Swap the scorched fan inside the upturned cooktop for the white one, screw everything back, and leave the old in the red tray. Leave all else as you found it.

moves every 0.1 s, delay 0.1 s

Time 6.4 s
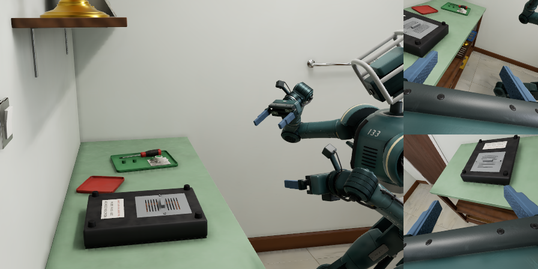C514 R559591646432544441438509578110e599618733 L571606546462529588592502539110e653634499

hold
R500498500 L500498500
R500494500e500494500 L500494500e500494500
R500487500e500487500 L500487500e500487500
R500481500e500481500 L500481500e500481500
R500476500e499477499 L500476500e499477499
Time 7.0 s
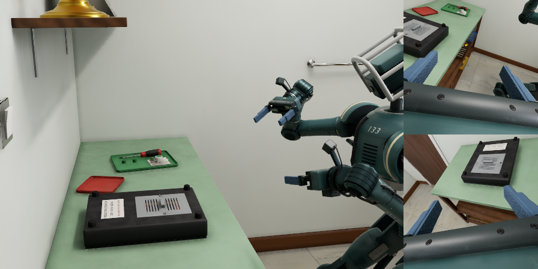C514 R559587646432544441438509578110e599615733 L571602546462529588592502539110e653632499

R500475500e498476499 L500474500e499476499
R500476500e499477499 L500477500e500477499
R500479500e500479500 L500480500e500479500
R500479500e500479500 L500480500e500479500
R500479500e500479500 L500478500e500479500
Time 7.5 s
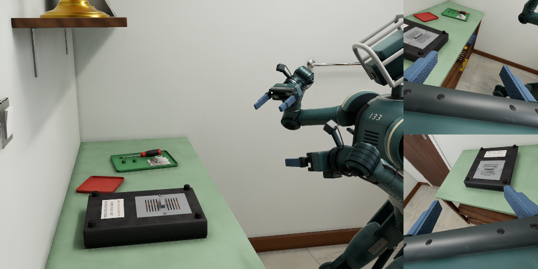C514 R559575646432544441438509578110e598603733 L571590546462529588592502539110e652620498

R500480500e500480500 L500480500e500480500
R500479500e500479500 L500479500e500480500
R500481500e500481500 L500481500e500481501
R500479500e500479500 L500478500e500479500
R500480500e500479500 L500480500e500479500
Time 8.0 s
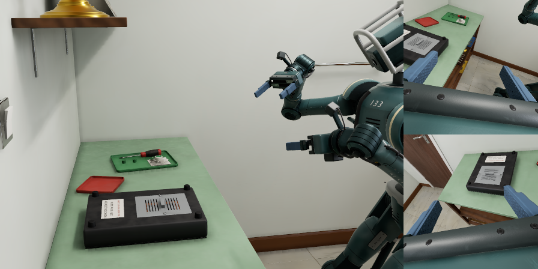C514 R559565646432544441438509578110e598592733 L571580546462529588592502539110e652609498

R500480500e500479500 L500480500e500480500
R500481500e500481500 L500482500e500481501
R500480500e500480500 L500480500e500480501
R500480500e501479501 L500480500e501479501
R500484500e503482502 L500483500e502481502
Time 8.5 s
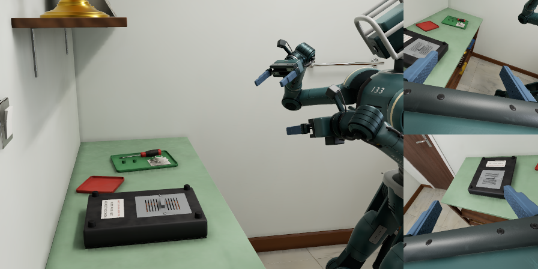C514 R559555646432544441438509578110e598582733 L571569546462529588592502539110e652599499

R500490500e502488502 L500490500e501488502
hold
hold
hold
hold
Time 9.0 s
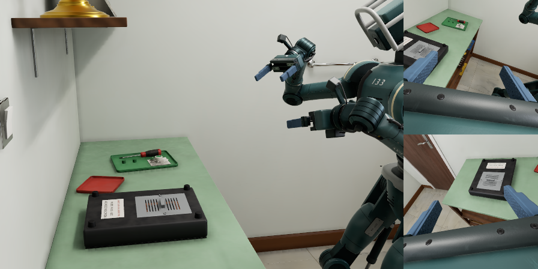C514 R559550646432544441438509578110e599577733 L571565546462529588592502539110e653593499

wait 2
B503497503
B507493508
B511488514
B515483518
B520479523
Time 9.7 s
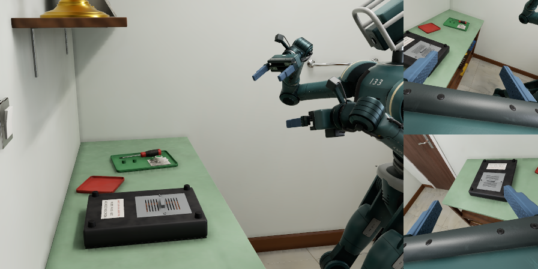C514 R557550646433544440437509577110e595577734 L570565546460529587591502541110e653593501

B524475527
B527472531
B530469534
B532467537
B535465540
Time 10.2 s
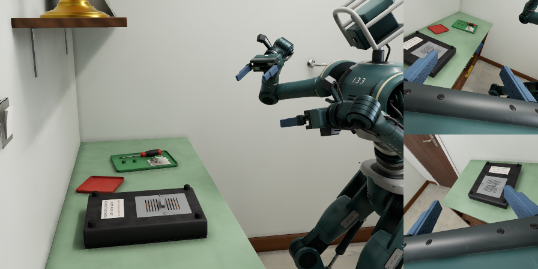C514 R544550647439544434430509571110e571577739 L566565549452529583587502549110e652593513

B536463541
B537462542
B537462542
B537462543
B536463541
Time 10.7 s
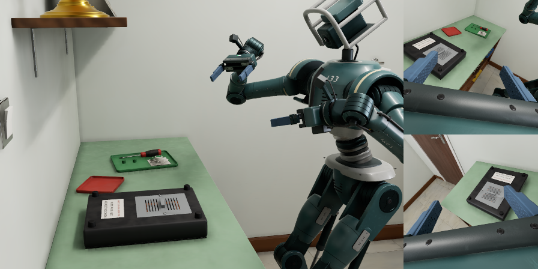C514 R520550646450544425420509559110e535577741 L558564553440529574578502563110e649593529

B535464541
B533466538
B531469535
B528471532
B525474529
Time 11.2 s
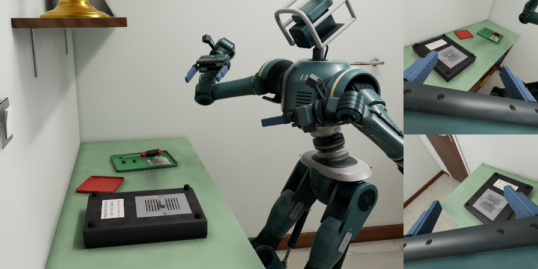C514 R502550642460544419413509548110e502577737 L551565554430529566569502572110e645593544

B521478524
B517482520
B513486515
B508491510
B504496505
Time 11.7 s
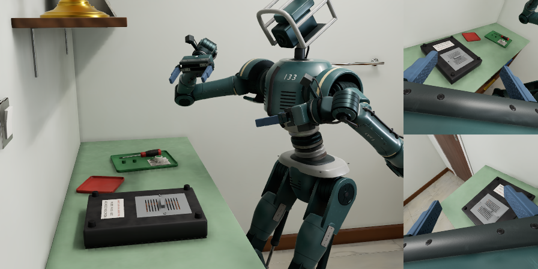C514 R488550637468544416408509539110e482577733 L546565555425529559562502578110e641593553

hold
hold
hold
hold
hold
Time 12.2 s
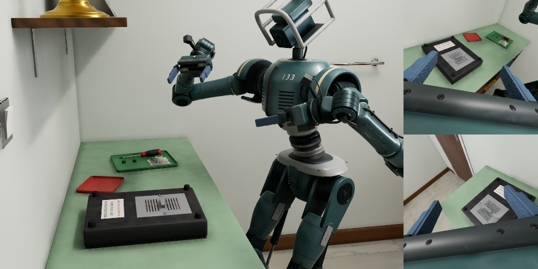C514 R487550637469544416408509538110e480577733 L546565555424529558561502579110e640593554

L499501499
L496502497498498501500
L493503495497496501500
L490505493495495502500
L486506489493494503500e495504500
L483507486492492503500e494505500
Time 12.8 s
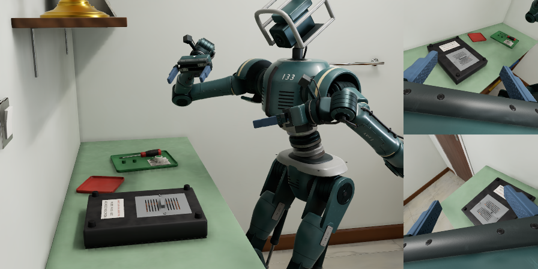C514 R487550637469544416408509538110e480577733 L543566553421530554558506581110e640593554

L480508484490491504500e494504500
L479508482488490505500e494504500
L477506479485489506500e493505500
L476505477483488507500e492506500
L475503476481487508500e491506500
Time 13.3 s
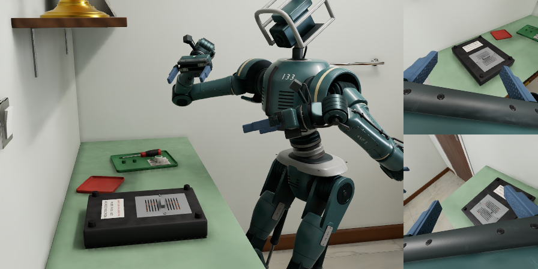C514 R487550637469544416408509538110e480577733 L533570544411532534543527586110e637596553

L475500476479487508500e490506500
L475495476476487509500
L476491477473488511500
L477485479470488512500
L478479483469489512500
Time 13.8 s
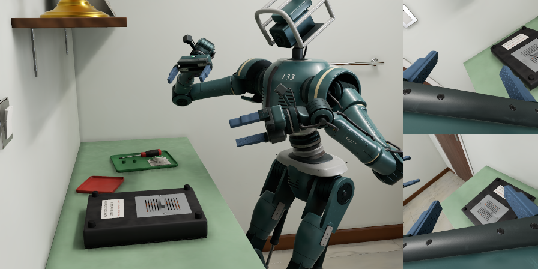C514 R487550637469544416408509538110e480576733 L520569532403523502517565574110e631599553

L479473490467490513500
L480468497464490514500e484506500
L482464505461491515500e485504499
L485463513459493514500e486503499
L486464522455493513500e485502499
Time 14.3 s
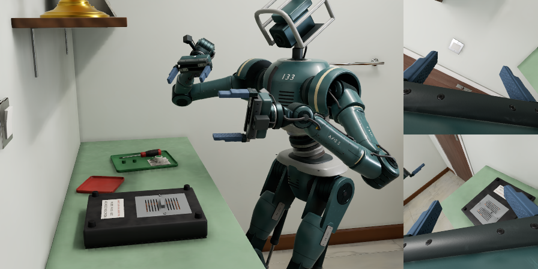C514 R487550637469544416408509538110e480577733 L509554528403492479487597522110e623601553

L486468531452494511500e486499498
L487474540450494510500e488497497
L487480548447495509500
L488488556446496509500
L490496561445497510500
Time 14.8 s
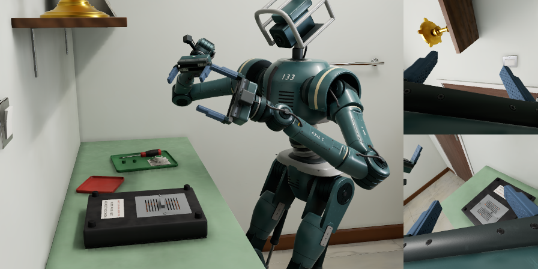C514 R487550637469544416408509538110e480577733 L503540543409460489471580448110e616601552

L492505565446499510500
L494514566448501510500e492493496
L496523566449502510500e491494497
L499532565449504510500e491494497
L502539561451506510500e493493496
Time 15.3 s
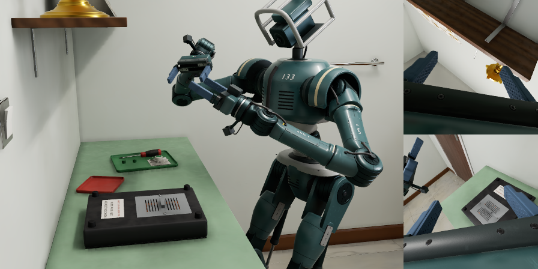C514 R487550637469544416408509538110e480576733 L498543579419455537465488407110e611598550

L504545554454507510500
L506549547456508510500
L508551540459510509500
L509551532462510508500e493494497
L510551525465510507500e494496498
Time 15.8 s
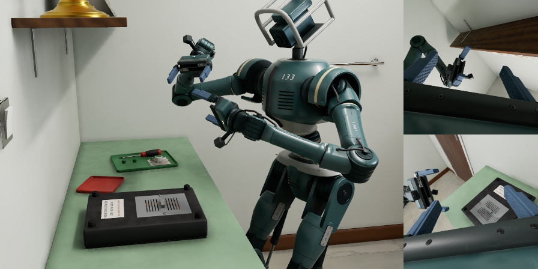C514 R487550637469544416408509538110e480576733 L501567607432487572465419453110e607595549

L510548519469510506500e495496499
L510544513472510505500e494495499
L509540509475510504500
L509535505478509504500
L508530503481507503500
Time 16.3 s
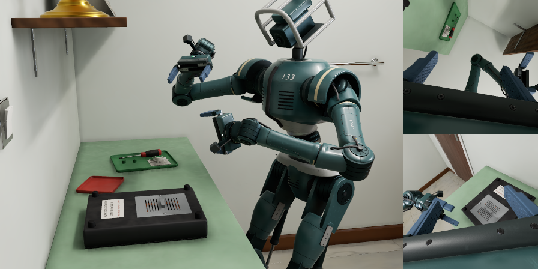C514 R487550637469544416408509538110e480577733 L505589615445521581471404505110e605593548

L507524501485506502500
L505518500489505501500
L503512499493503501500
hold
L501502500499501500500
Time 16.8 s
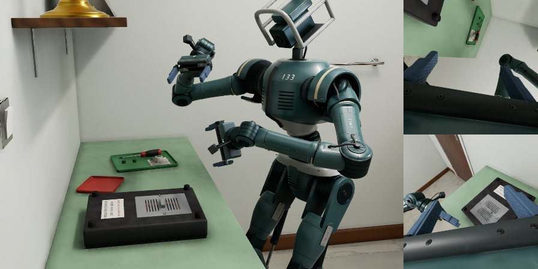C514 R487550637469544416408509538110e480577733 L509603616453541578478409535110e604591547

L500501500
hold
hold
R498502502500502498460
R496506504499504496460 L500500500500499500460
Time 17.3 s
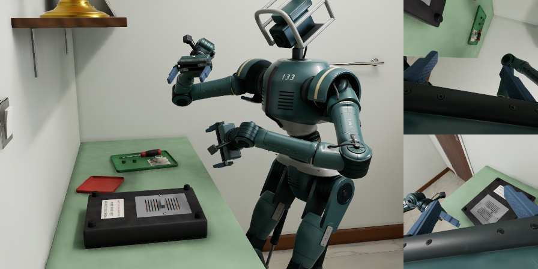C514 R487550637469544416408509538110e480577733 L509603616454542578478409536110e603591547

R492511507498507492460 L500500500499499500460
R489514510498509489460 L501500500499500500460
R487517513498512487460 L500499500500500500460
R486519514497513486468 L500499500500500500465
R486520514497513486500 L500500500
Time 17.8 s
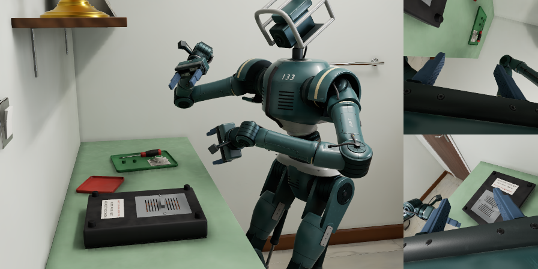C514 R484555640466546418415522548076e482580737 L509603616453543578478410537087e604591547

R485520514497513486500 L500500500
R485520514497513485500
R485520514497514485500
R486520514497514485500
R487520514498513486500
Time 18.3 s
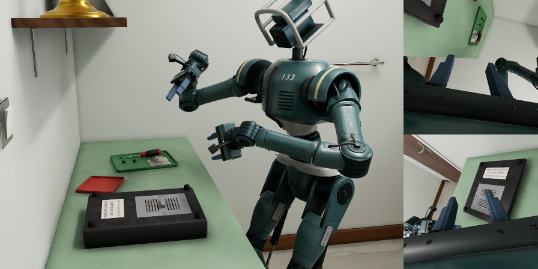C514 R476565647460552424437545564048e487586746 L509603616453543577478410537056e604591547

R486520514498513486500
R486520514497513486500
R486520514497513485500
R487520514497513485500
R487520515497514486500
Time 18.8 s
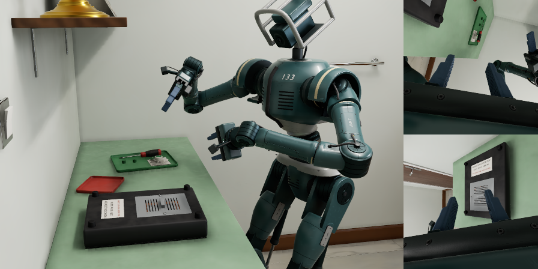C514 R469576655457559431467561572048e492589752 L509603616453543577478410537056e604591547

R487519516497514487500
R486518518498515487500
R486517520498515488500
R487517522498516489500
R487516524498517490500
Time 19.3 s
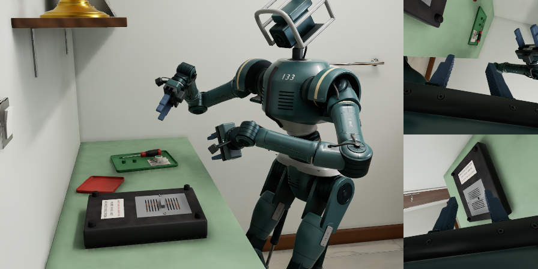C514 R462587664456567440506569573048e497591759 L509603616453543577478410537056e604591547

R487515525498518491500
R486516525498518491500
R487517525498518490500
R487516524498517490500
R487516525498517490500
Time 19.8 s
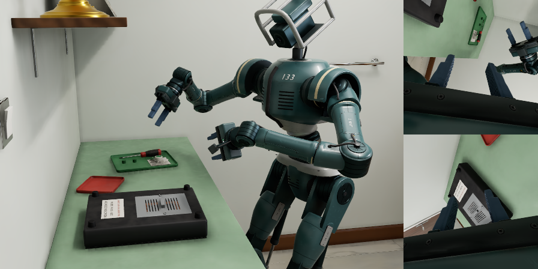C514 R456594676452572451537568564048e503591766 L509603616453543577478410537056e604591547

R487516525498518491500
R488516525498518491500
R488516525498517491500
R488515527498518491500
R487513528499518492500
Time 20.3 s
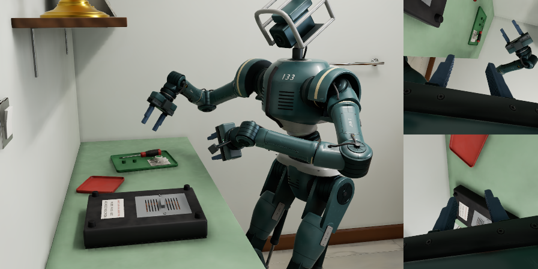C514 R448604690451580465568560542048e507591770 L509603616453543577478410537056e604591547

R487510531499519494500
R487509533500519495500
R487508534500519496500
R487508533500519496500
R487507534500520495500
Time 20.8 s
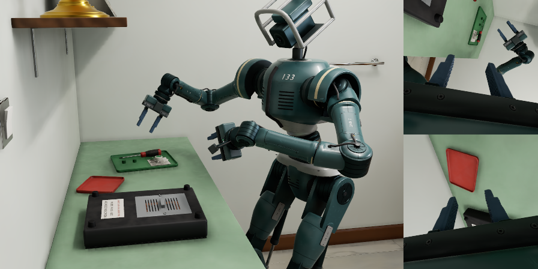C514 R442609707451585480584552515048e511591773 L509603616453543577478410537056e604591547

R487507534500520495500
R488508534500519496500
R488508534500519496500
R489507535500519496500
R490505536501520496500
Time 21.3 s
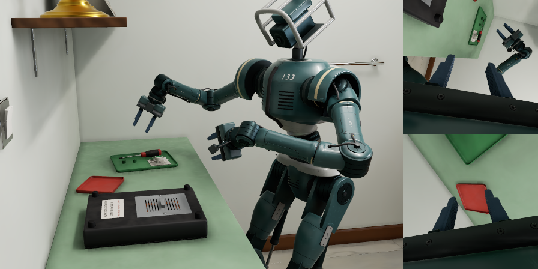C514 R436613723453588495588546487048e512591774 L509603616453543577478410537056e604591547

R492505537501520495500
R493504537501519495500
R494504539501519495500
R495504539501520496500
R495504538501520496500
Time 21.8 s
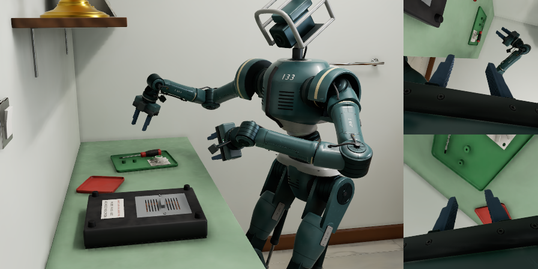C514 R431616744463592512581538455048e512589774 L509603616453543577478410537056e604591547

R496504537501519495500
R498505536501518494500
R501506533500518493500
R506509527498516491500
R511511523497515489500
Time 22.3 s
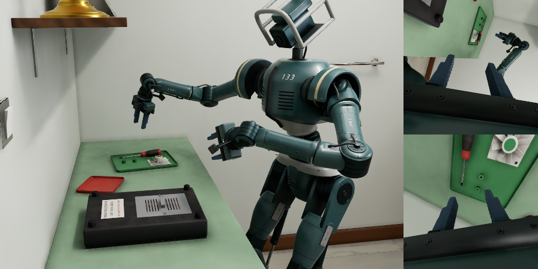C514 R430619763479595523564531430048e510586774 L509603616453543577478410537056e604591547

R514514520496514487500
R515514518495513486500
R516514517494513486500
R516515517495513486500
R515518515496512488500
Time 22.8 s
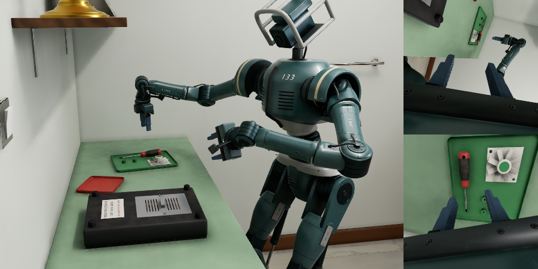C514 R437625773506598517549512414048e506585772 L509603616453543577478410537056e604591547

R512522512496510490500
R508527508497507493500
R503530504
R501526501500501499500
R500517501
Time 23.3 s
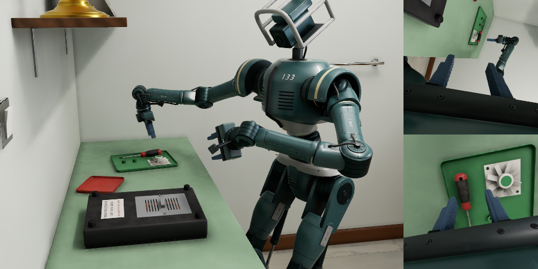C514 R442637779524597509536500407048e504587769 L509603616453543577478410537056e604591547

R500508500
hold
R500501500
hold
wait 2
R499503502
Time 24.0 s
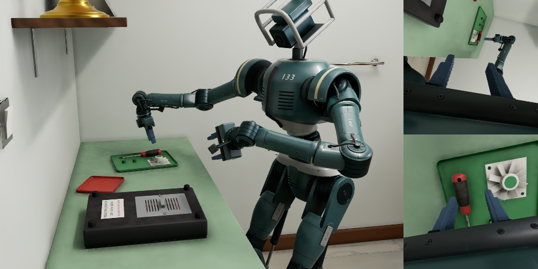C514 R442642779524597509536500407048e504589768 L509603616453543577478410537056e604591547

R499508504500501500500
R498518508500502500500
R497525512500503500500
R497527512500503499500
R497526510
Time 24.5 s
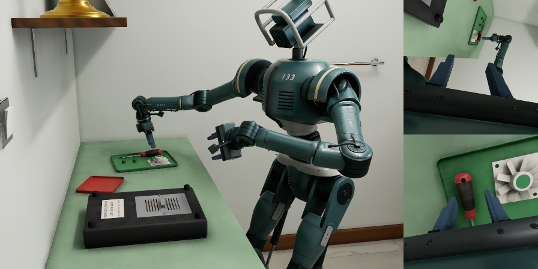C514 R442650783525597508533500406048e502590765 L509603616453543577478410537056e604591547

R499522506501501500500
R500518503
R500513502
R500508501
hold
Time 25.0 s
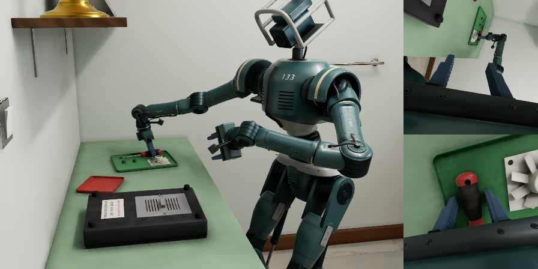C514 R441660785525596509532500405048e498591759 L509603616453543577478410537056e604591547

hold
R500500500
R500500500500500500460
R500500500500500500460
R500500500500500500460
R500500500500500500464
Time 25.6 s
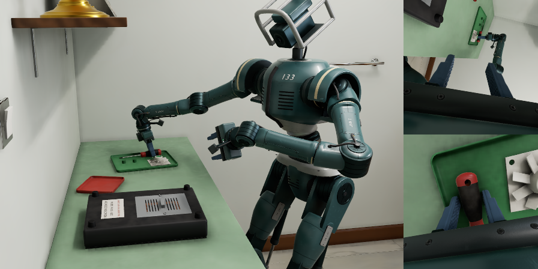C514 R441660785525596509532500405036e498591759 L509603616453543577478410537056e604591547

hold
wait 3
R500495500
R500488500
R500478500
R499471501499500501500
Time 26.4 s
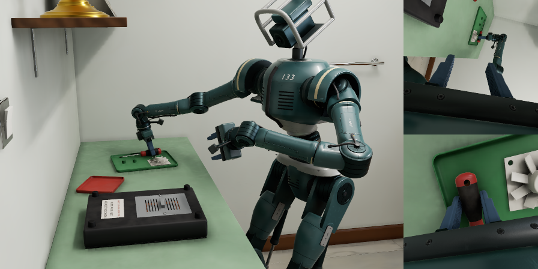C514 R441658785525596509532500405033e498591760 L509603616453543577478410537056e604591547

R496471506498498502500e503492508
R492476511497495504500
R487485513496490506500
R484493511495487507500
R484499502495484505500
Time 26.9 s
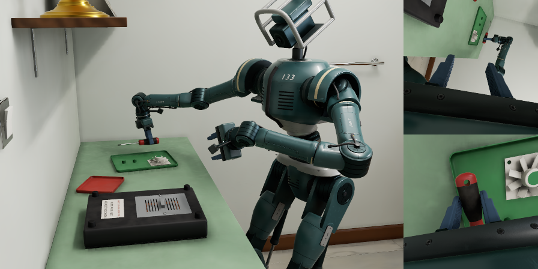C514 R438646789519598507539498408033e499586764 L509603616453543577478410537056e604591547

R484501493496482504500
R484501487497481504500
R485501485497481504500
R485501484497481504500
R486501483497481504500
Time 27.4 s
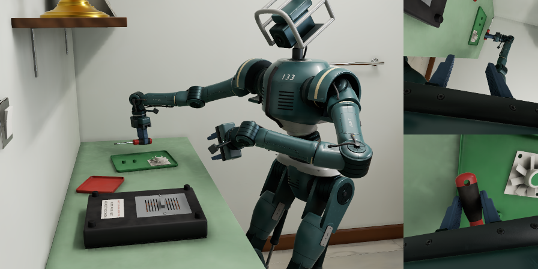C514 R430646786510599503566496425033e495584760 L509603616453543577478410537056e604591547

R487500480497481504500
R489500477497481503500
R491500475497481503500
R491499473497481503500
R492500473498481502500
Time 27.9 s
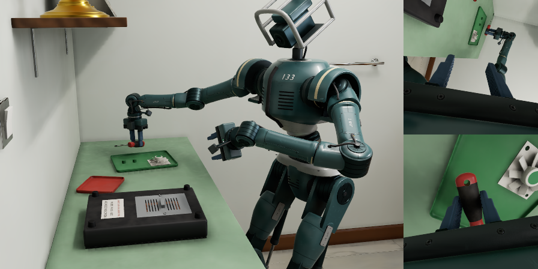C514 R423646775504600501588497452033e494586758 L509603616453543577478410537056e604591547

R493500473498481502500
R493499473497482502500
R493499473497481503500
R492499472497481503500
R492500471498481502500
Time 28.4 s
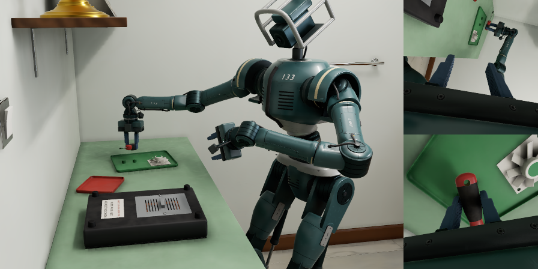C514 R419646761500600497599499485033e494589756 L509603616453543577478410537056e604591547

R492499471498480502500
R493500472498480503500
R493500471497480503500e496505488
R494499471497481503500e496505488
R497498470497481503500e498506491
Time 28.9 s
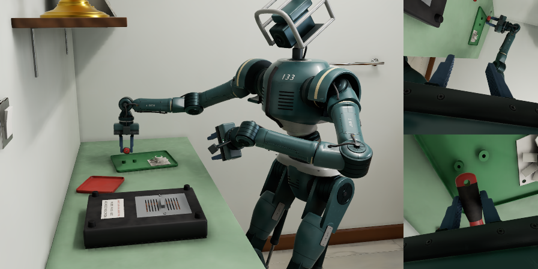C514 R416646746498600492598504520033e492591751 L509603616453543577478410537056e604591547

R501497470498481503500
R505497469498480503500
R507497468497480503500
R508497468497481504500
R509496468497481504500
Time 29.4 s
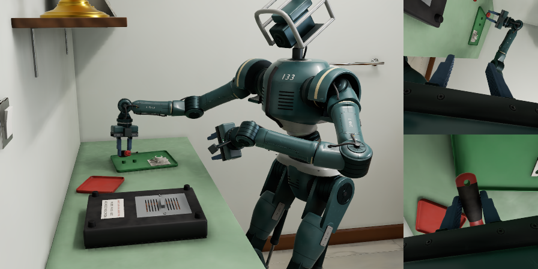C514 R416645730496599487584510553033e492594748 L509603616453543577478410537056e604591547

R509496468497480503500
R509496468497480503500
R508496467497481504500
R508496468497481504500
R509497468497480503500
